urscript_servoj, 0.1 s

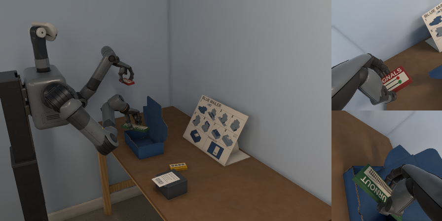R joints 32 19 -60 107 3 -78 32, 513 59 947, 18 -21 -96, 81 59 3, 50, tips 16 14 123, 27 81 124, 6 80 125, -14 43 57. L joints 30 22 7 116 13 -109 19, 575 331 1154, 3 -3 -100, -97 -22 -3, 45, tips 17 -15 124, 26 -77 125, 6 -77 125, -14 -43 56. Torso joints 742. Base. Camera -89 -1602 1759, 41 83 -38, 89 -45 -2
servoj([0.5531, 0.3335, -1.0486, 1.8629, 0.0534, -1.3695, 0.5669]) # right
rq_move(122) # right
set_thumb([0.016, 0.014, 0.123]) # right
set_index([0.027, 0.081, 0.124]) # right
set_middle([0.006, 0.080, 0.125]) # right
set_ring([-0.014, 0.043, 0.057]) # right
servoj([0.5179, 0.3798, 0.1269, 2.0277, 0.2306, -1.8968, 0.3401]) # left
rq_move(135) # left
set_thumb([0.017, -0.015, 0.124]) # left
set_index([0.026, -0.077, 0.125]) # left
set_middle([0.006, -0.077, 0.125]) # left
set_ring([-0.014, -0.043, 0.056]) # left
set_torso([0.742])
set_base([0.000, 0.000, 0.0000])

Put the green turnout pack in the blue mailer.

servoj([0.5494, 0.3391, -1.0456, 1.8677, 0.0553, -1.3672, 0.5650]) # right
rq_move(162) # right
set_thumb([0.016, 0.024, 0.122]) # right
set_index([0.027, 0.079, 0.124]) # right
set_middle([0.006, 0.071, 0.124]) # right
set_ring([-0.013, 0.043, 0.057]) # right
servoj([0.5227, 0.3797, 0.1219, 2.0245, 0.2280, -1.8981, 0.3428]) # left
rq_move(175) # left
set_thumb([0.018, -0.026, 0.122]) # left
set_index([0.026, -0.072, 0.124]) # left
set_middle([0.006, -0.072, 0.124]) # left
set_ring([-0.013, -0.042, 0.057]) # left
set_base([-0.001, 0.000, 0.0226])
